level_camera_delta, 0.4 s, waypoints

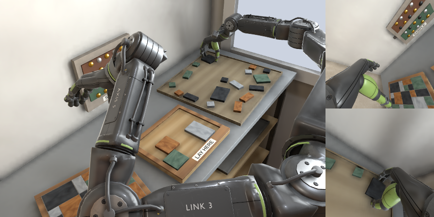R 193 672 1227, -1 100 0, -67 -1 74, 60, tips 15 9 125, 24 84 125, 7 84 126, -10 40 66, -21 39 59. L -186 425 531, -29 94 -15, 79 15 -59, 96, tips 15 12 123, 21 -106 124, 4 -106 125, -13 -107 122, -28 -104 102. Base. Camera 701, -3 63 78, 100 5 0

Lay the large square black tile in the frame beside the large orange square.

R497489503500500500500t500500500i499500500m500500500r500500500l500500500 L500500500500500500500 B500500500
